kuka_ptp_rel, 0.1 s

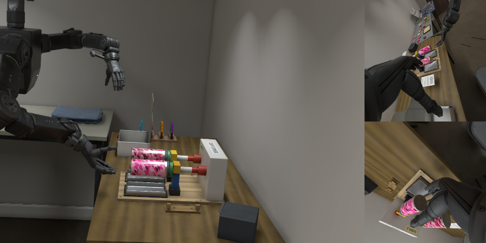R joints 1 66 -49 128 -17 -54 -89, 433 -280 135, 100 -7 1, 2 9 -100, 79, tips 12 -7 104, 18 85 105, 3 85 105, -10 85 102, -24 84 88. L joints 100 63 -96 123 105 -55 -13, 422 140 330, -4 0 -100, -34 94 1, 81, tips 12 21 98, 18 -99 98, 3 -100 100, -11 -100 96, -23 -96 80. Torso joints 839. Base. Camera 375 -1784 624, 19 96 -22, 98 -17 9

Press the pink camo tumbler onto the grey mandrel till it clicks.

END
